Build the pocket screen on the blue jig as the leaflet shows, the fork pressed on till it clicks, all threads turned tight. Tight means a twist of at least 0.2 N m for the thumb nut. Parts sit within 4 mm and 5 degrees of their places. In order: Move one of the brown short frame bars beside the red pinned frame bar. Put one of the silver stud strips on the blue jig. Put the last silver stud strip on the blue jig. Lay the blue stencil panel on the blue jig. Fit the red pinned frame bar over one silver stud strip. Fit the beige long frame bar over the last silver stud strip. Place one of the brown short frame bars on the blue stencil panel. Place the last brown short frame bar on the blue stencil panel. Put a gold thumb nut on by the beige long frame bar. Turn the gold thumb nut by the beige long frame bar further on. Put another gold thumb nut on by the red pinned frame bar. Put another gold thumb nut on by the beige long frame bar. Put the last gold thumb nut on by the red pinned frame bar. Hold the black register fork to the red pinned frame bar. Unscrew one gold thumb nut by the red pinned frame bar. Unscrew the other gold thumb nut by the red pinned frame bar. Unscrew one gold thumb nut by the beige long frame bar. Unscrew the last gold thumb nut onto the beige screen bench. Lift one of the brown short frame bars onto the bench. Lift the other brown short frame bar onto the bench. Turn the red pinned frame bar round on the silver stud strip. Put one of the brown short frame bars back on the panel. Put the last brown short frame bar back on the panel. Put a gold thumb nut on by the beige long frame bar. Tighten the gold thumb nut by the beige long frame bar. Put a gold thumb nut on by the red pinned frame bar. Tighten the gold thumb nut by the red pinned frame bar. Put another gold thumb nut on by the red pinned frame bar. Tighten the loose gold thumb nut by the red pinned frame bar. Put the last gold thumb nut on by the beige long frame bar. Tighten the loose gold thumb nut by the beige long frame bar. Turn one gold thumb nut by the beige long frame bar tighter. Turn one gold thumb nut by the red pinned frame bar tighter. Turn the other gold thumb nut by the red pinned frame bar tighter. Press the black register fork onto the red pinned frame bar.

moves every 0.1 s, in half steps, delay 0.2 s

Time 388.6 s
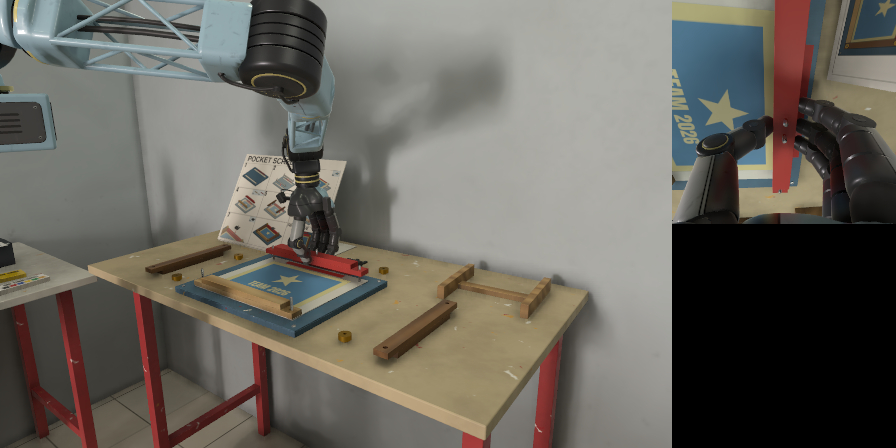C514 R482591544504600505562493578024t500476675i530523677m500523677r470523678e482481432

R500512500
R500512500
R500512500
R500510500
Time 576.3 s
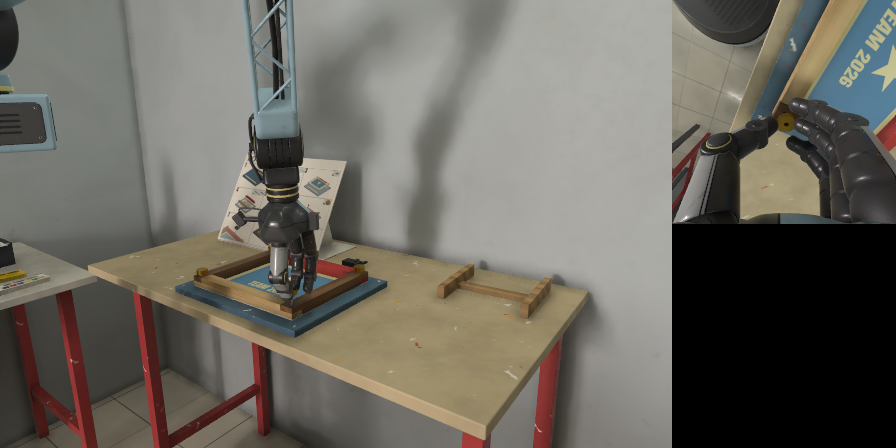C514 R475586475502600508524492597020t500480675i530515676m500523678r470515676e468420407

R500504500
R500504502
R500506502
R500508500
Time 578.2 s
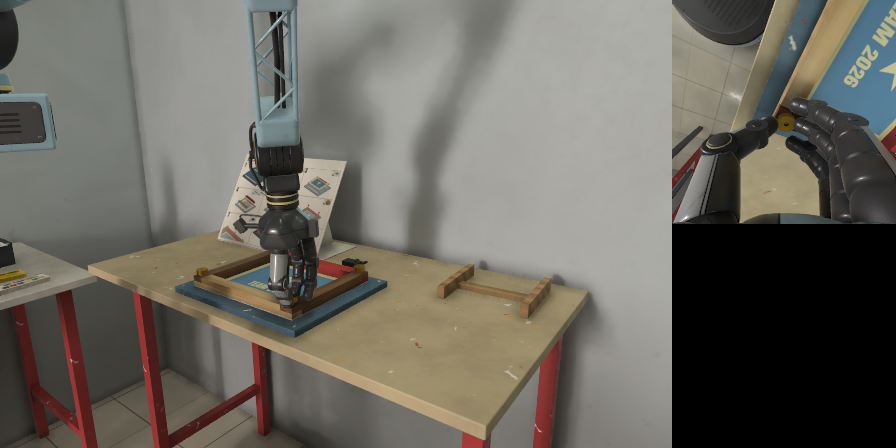C514 R475589475502600506530493595020t500480675i530515676m500523678r470514676e470423407

R496500500498580502500t500507498m500488496
R496500500500584500500t500505498i500501500r500501500e501522476
R498500502500586500500t500504499m500490497r500502501
R498502502500586500500t500503499i500502501m500491498e501524474
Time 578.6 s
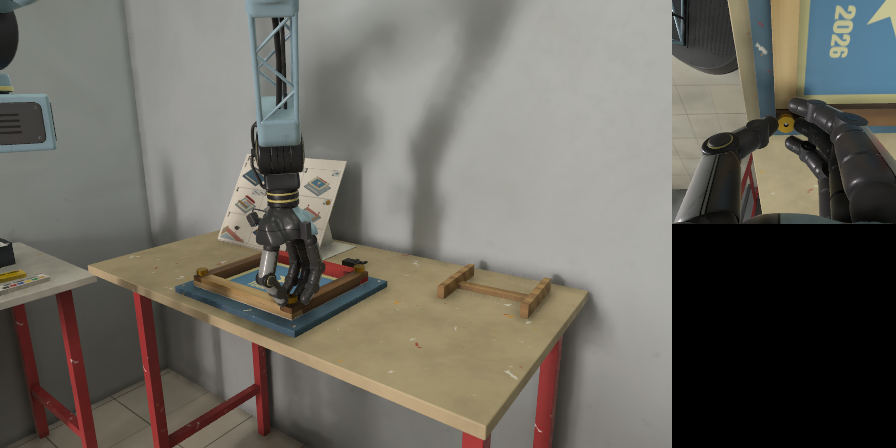C514 R474589476501600502572498569019t500480676i530514676m500523678r470513676e471426407

R498500502500586498500i500502501r500502501
R500500500500588498500t500503499e499526474
R500502502500588500500t500502499m500492498r500502500
R500502502500588500500i500501500e499530472
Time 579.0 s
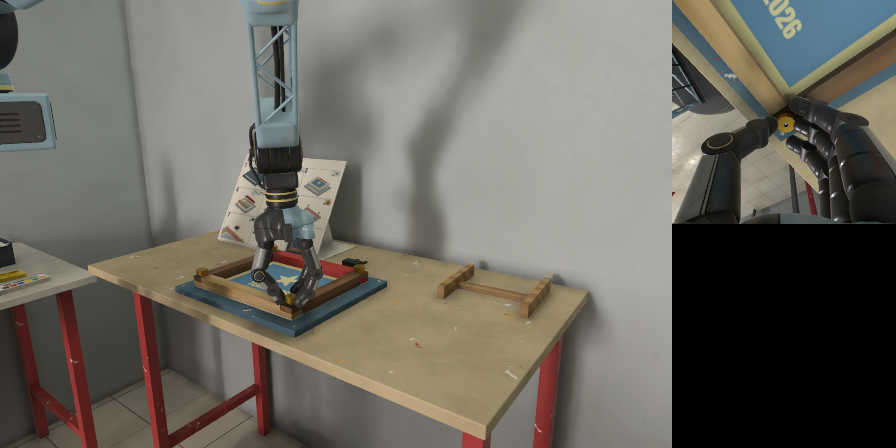C514 R474589476503600501599497516020t500480676i530516677m500523679r470515677e471430403

R500500502500588500500m500493498
R500500502500590498500t500503499m500491497e499528476
R500500502500592498500t500505498i500499500m500490497r500499500
R500502500500592500500t500507498m500489497r500498500e499528478
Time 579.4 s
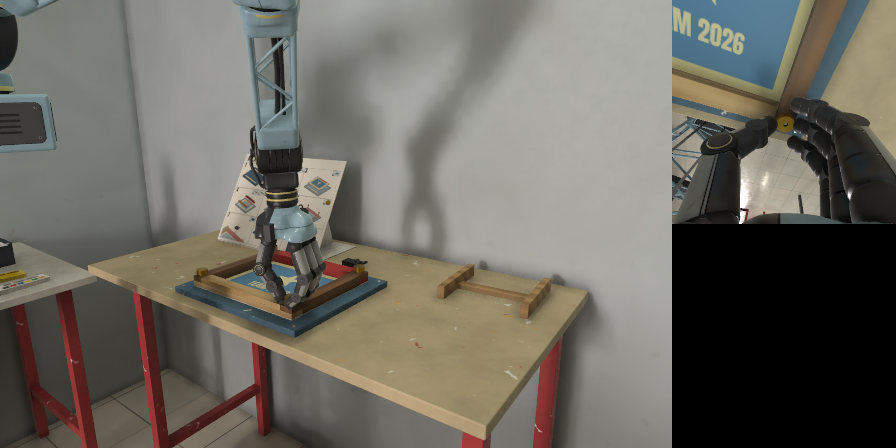C514 R474589476502600499589498455020t500479676i530517677m500522679r470516677e471435398

R500500500500592500500t500508498i500498500
R502500500500592500500e498528482
R502500500500592498500t500506498m500491497
R502500500500592498500t500505498i500501500m500492497r500501500e496530479
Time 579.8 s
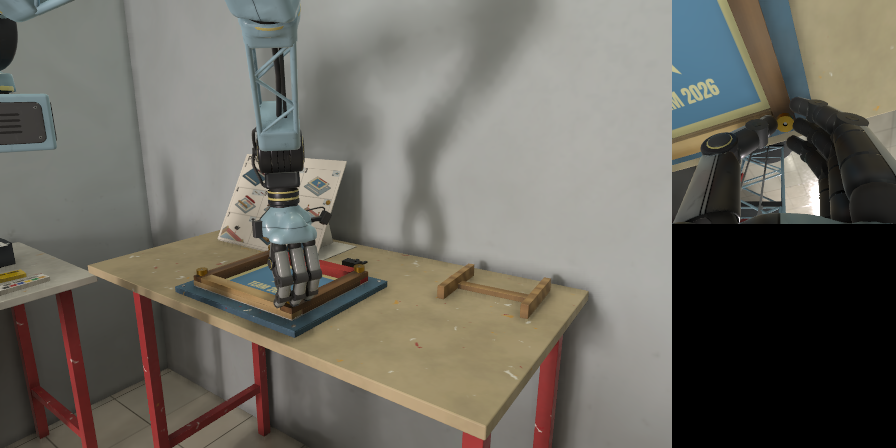C514 R474589476501600498544497410019t500479676i530515677m500522679r470515677e471440394

R502500500500592500500t500503499i500502500m500494498r500502500
R502500498500592500500t500502499i500503500e494532479
R502500498500592500500
R500500498500592498500t500505498i500501500m500493498e493530477
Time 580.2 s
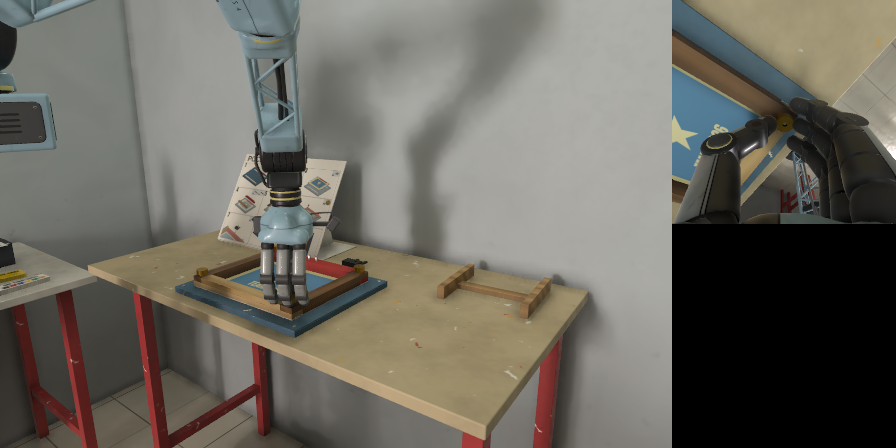C514 R475589477500600498481497402020t500478676i530516677m500522679r470516677e470446390

R500500498500592500500t500508498i500498500m500492498r500498500
R500500498500592500500t500511496i500496499m500491497r500497499
R500500498498592500500t500512496m500491497e494524481
R500500498498592500500t500511496
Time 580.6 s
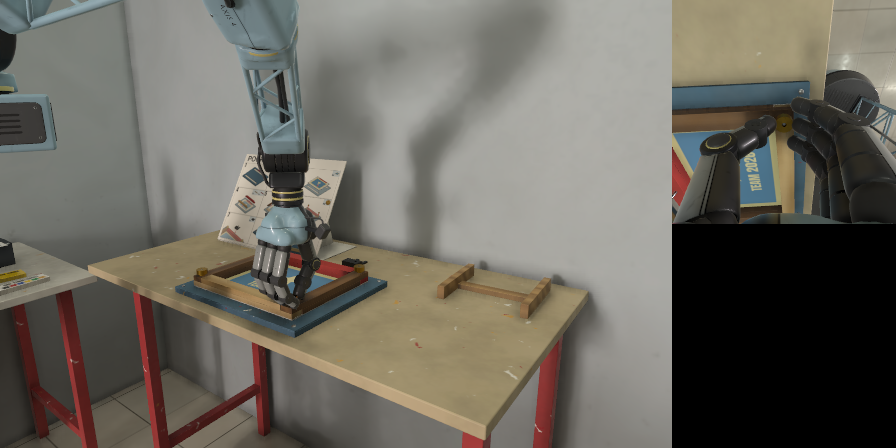C514 R475589476498600498425497434020t500478676i530517677m500521679r470516677e468451385

R500500498500592500500t500508497i500501500m500492497e489528473
R498502498500590498500t500507498r500501501
R498500498500590498500t500506499m500492498e487532474
R498500498500588500500
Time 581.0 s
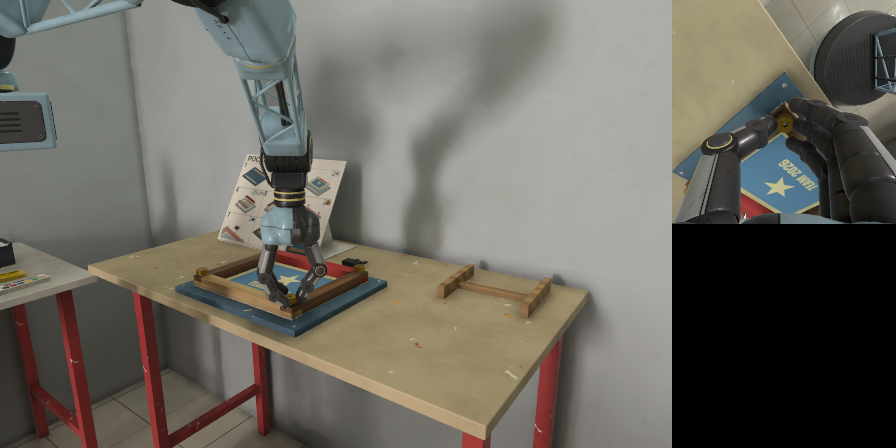C514 R475589476497600500400497492019t500479676i530515676m500521679r470514676e467456381

R498500496500588500500t500505498m500493498r500501500
R496500496500588500500t500504498i500501501r500501500e488528480
R496502498500590500500t500503499i500502501m500494498r500502500
R496502498500588500500t500502499e487536476
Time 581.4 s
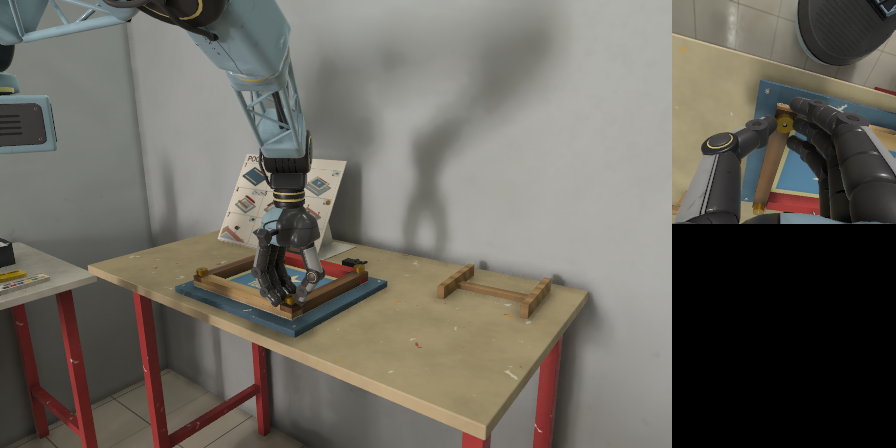C514 R475589476498600501415497552020t500479676i530516677m500522679r470515677e465462376

R496500498500584500500t500503499
R498500500500558500500t500504499m500492498
Rt500506498i500499499r500499500
Rm500491497
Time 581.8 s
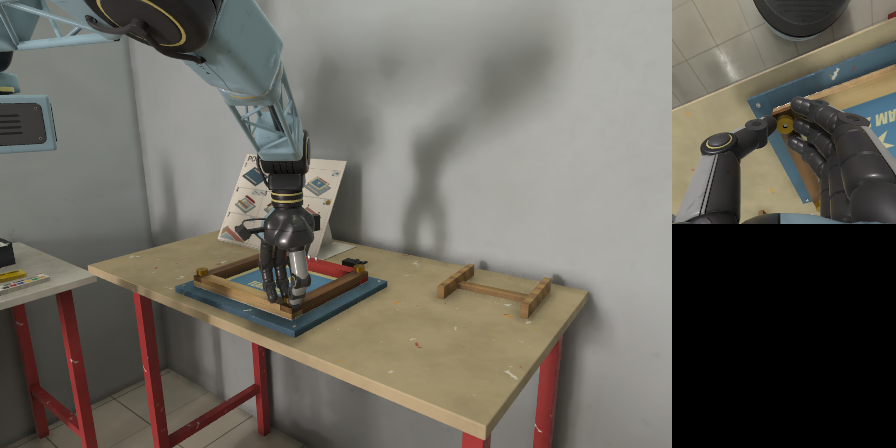C514 R475589476498600503459497591021t500478676i530517678m500522679r470517677e462468371

hold
hold
R500500498498490498500t500503499m500495499
R500498498498476498500t500501500m500499500e505494505
R500498500500452500500t500499500i500501500m500501500r500501500
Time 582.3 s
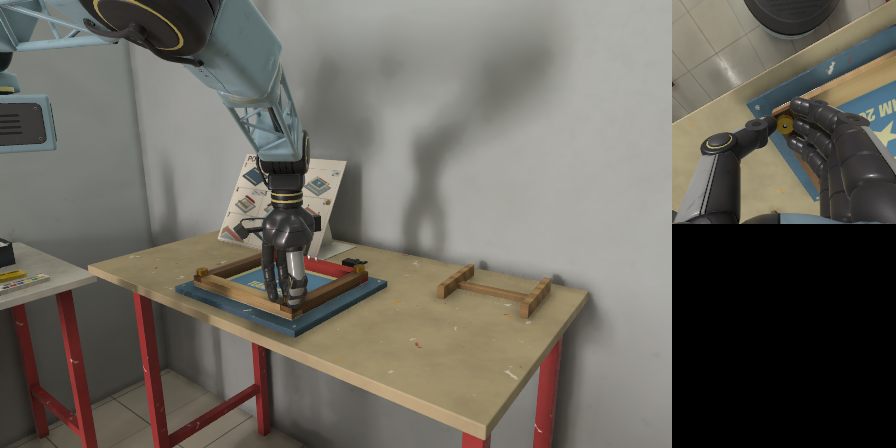C514 R475589476498600503463497593020t500479676i530516677m500522679r470516677e461469371

R500498500500430500500r500502500
R502500500500416500500t500498500i500502500m500501500e514464522
R502500502500410500500t500498500i500502500r500502500e512470520
R502500502500410500500t500495499i500505500m500504499r500505500
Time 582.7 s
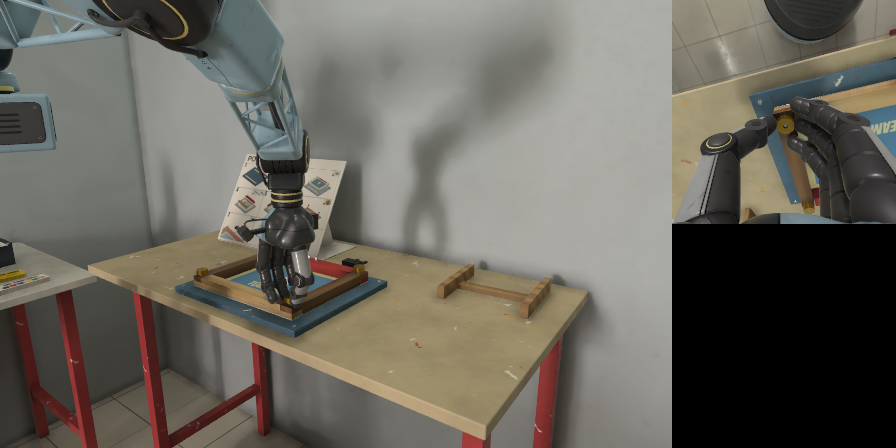C514 R475589475499600502437498578023t500478676i530516677m500524679r470516677e463466373

R500500502500410500500t500494500i500507501m500505499r500507501e512470521
R500498502500410500500t500495500i500507501m500503499r500507501
R500498502500410502500t500498500m500500499e510478521
R500498502500410502500m500498500
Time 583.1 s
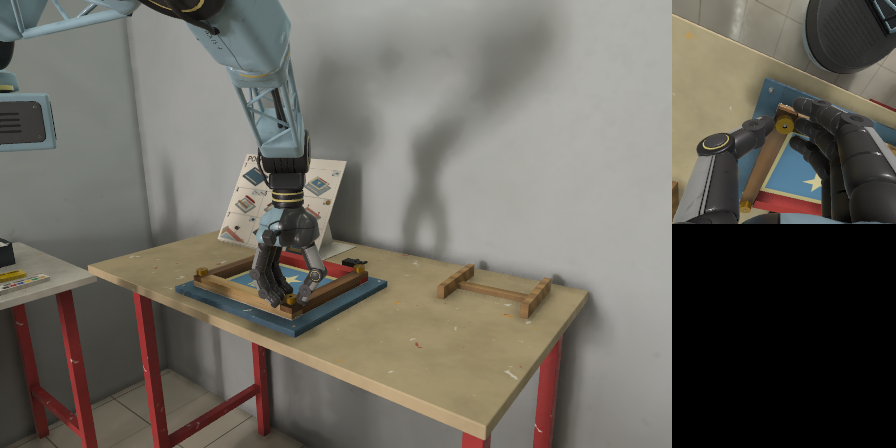C514 R475589476498600501403498526030t500474676i530521677m500527679r470521677e465459377

R500500502500410500500
R500500502500410500500r500501500e509474523
R500500502500410500500
R500500502500410502500e508478519
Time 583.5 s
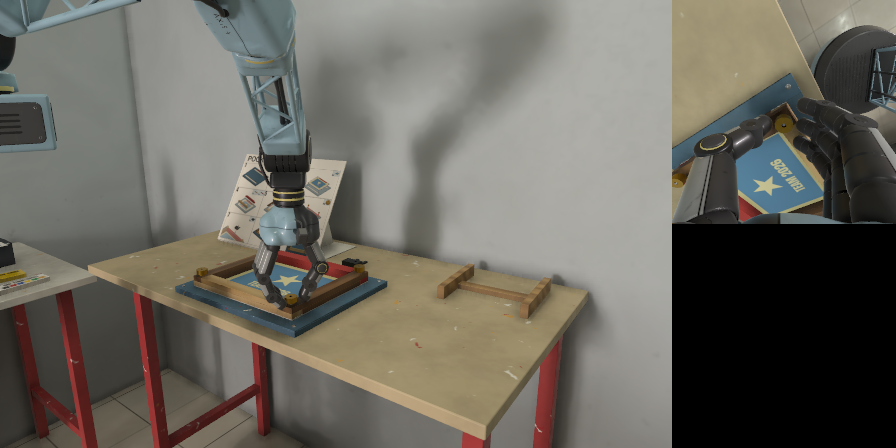C514 R475589476498600499407498463031t500472676i530525677m500527678r470525678e467454382

R498498500500410500500
R498498500500408500500e506476521
R498498500500406500500
R498500500500406502500e505478523
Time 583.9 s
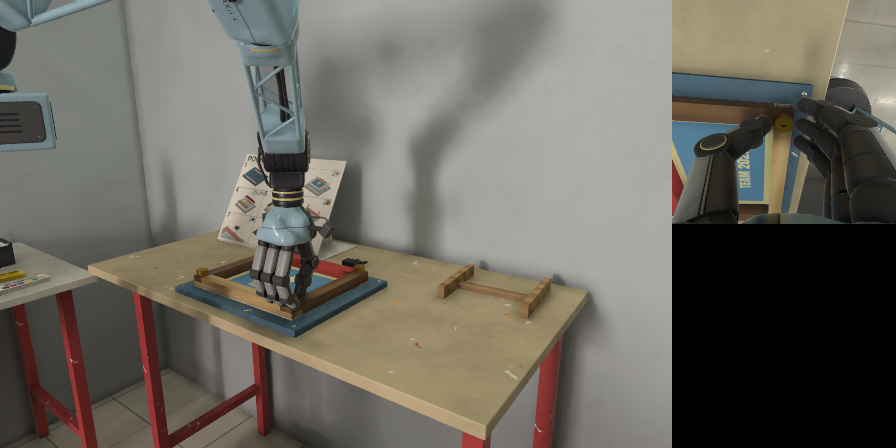C514 R475589476499600498447498415031t500472676i530525677m500526678r470526678e469449386

R498500502500408502500
R498500500500408500500e504480521
R498500500500406500500
R498498500500406500500e502476516
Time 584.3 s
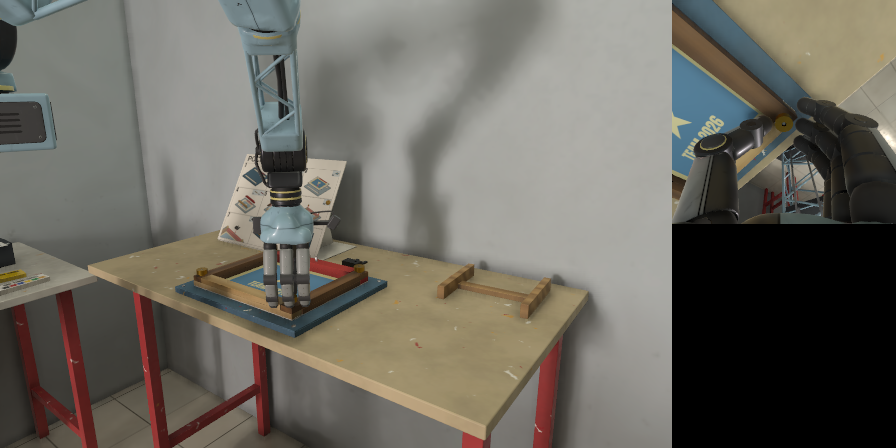C514 R475589476500600498511498401031t500472676i530525678m500526678r470526678e470444391

R498498500500408502500
R498500498500410502500e500478514
R500500498500410500500
R500500498500410500500e500478516
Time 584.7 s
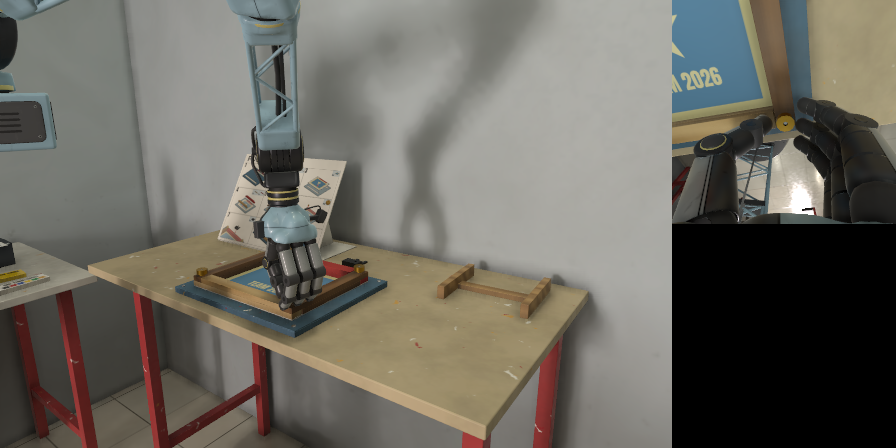C514 R474589476502600498569498428031t500472676i530525678m500526678r470526678e471439395

R500498498500410500500
R500498498500410502500e500476518
R498500498500412502500
R500500500500414502500e500480518
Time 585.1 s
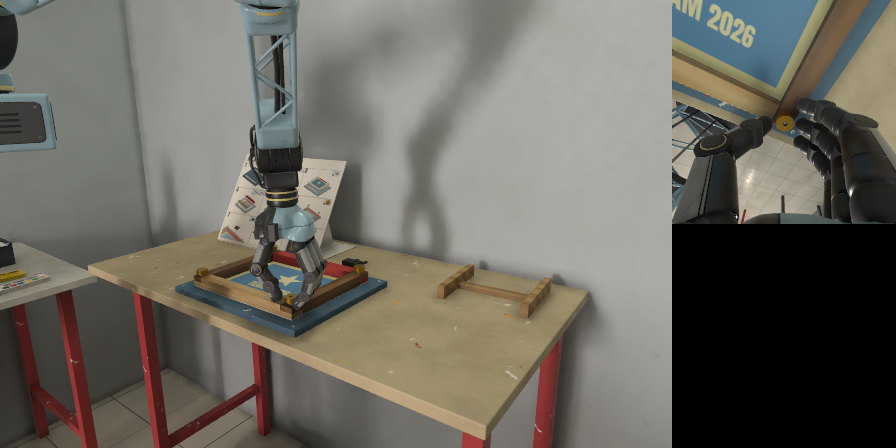C514 R474589476503600499599497483031t500472676i530525678m500526678r470526678e471434399

R500500498500414500500
R500500498500414500500
R500498498500416500500e499478522
R502500500500416502500
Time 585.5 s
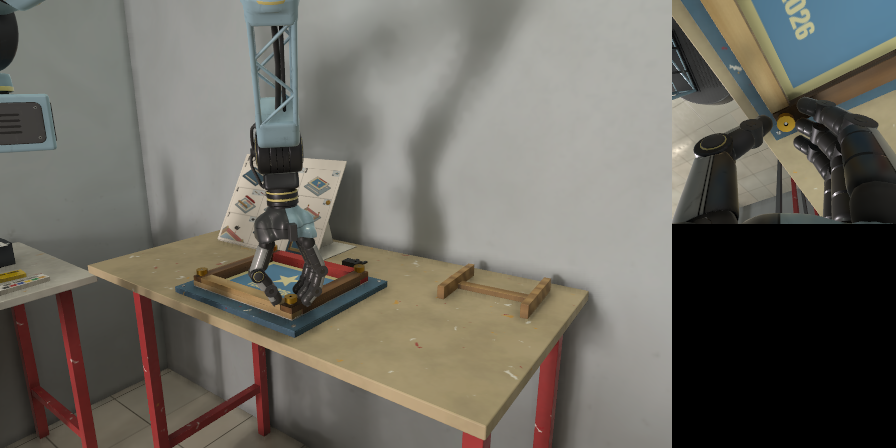C514 R474589476502600501590498544031t500472676i530525678m500526678r470526678e471429403

R502502500500416502500e502486518
R502502498500416500500
R500500498500438500500
R500500498500470500500
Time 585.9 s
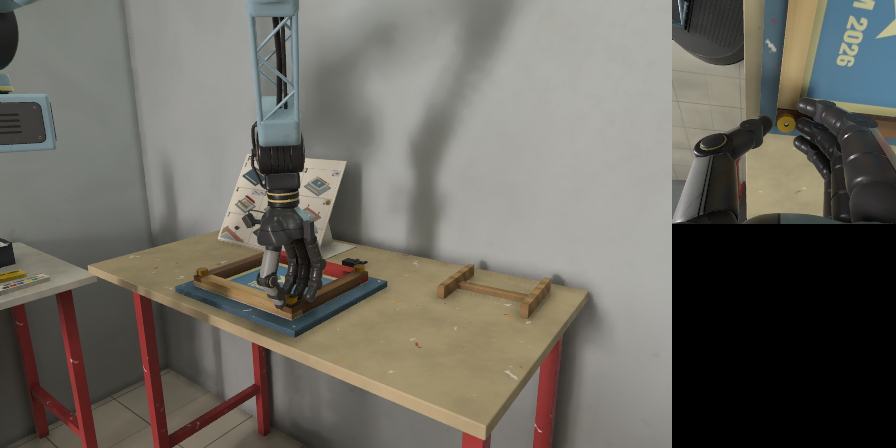C514 R474589476501600502543498590031t500472676i530525678m500526678r470526678e471425409

R500500500500492500500
hold
hold
R502498504500520500500t500502500i500499501m500497500r500498500e501508494
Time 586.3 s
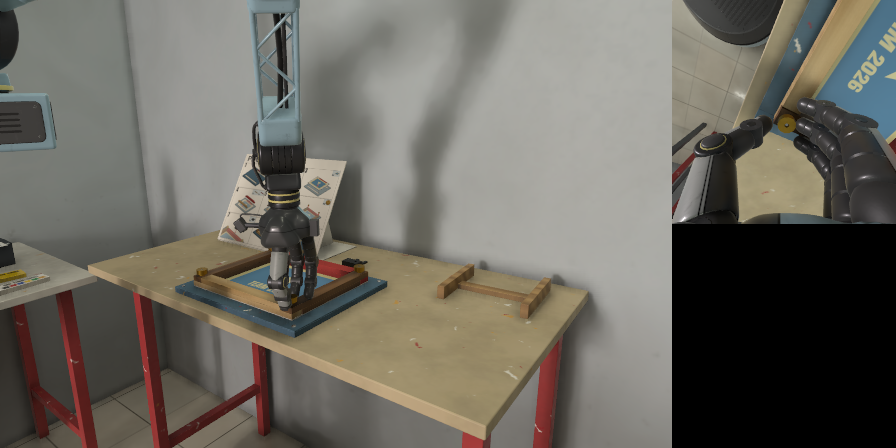C514 R475589475501600502523497597031t500472676i530525678m500526678r470526678e471424410

R502498504500542500500t500505500i500496501m500494500r500495500
R502500502500564500500e500514484
R500500500500576500500t500505500i500494500m500494500r500495500
R500500500500582500500t500501500i500499500m500498500r500499500e500518480
